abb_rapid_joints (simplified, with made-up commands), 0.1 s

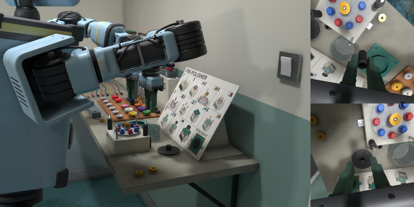R joints 115 22 -105 103 -78 78 -92, 418 -60 181, 0 0 -100, 18 98 0, 31. L joints 118 27 -110 100 104 -76 77, 448 110 186, 1 0 -100, -15 99 0, 17. Torso joints 508. Base. Camera -271 -1024 529, 57 78 -27, 81 -59 1
T_ROB_R: MoveAbsJ [114.8,21.9,-105.1,102.6,-78.3,77.8,-92.3], v10, fine, tool0;
T_ROB_R: g_MoveTo 30.6;
T_ROB_L: MoveAbsJ [118.4,27.0,-110.1,100.2,104.3,-76.1,77.1], v10, fine, tool0;
T_ROB_L: g_MoveTo 17.1;
Set_torso [508.4];
Set_base [0.0,0.0,0.0];

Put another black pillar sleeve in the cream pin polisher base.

T_ROB_R: MoveAbsJ [114.0,28.1,-106.6,105.8,-80.5,77.2,-95.1], v300, fine, tool0;
T_ROB_L: MoveAbsJ [118.7,23.8,-109.2,98.7,105.2,-76.1,79.9], v200, fine, tool0;
T_ROB_L: g_MoveTo 13.5;
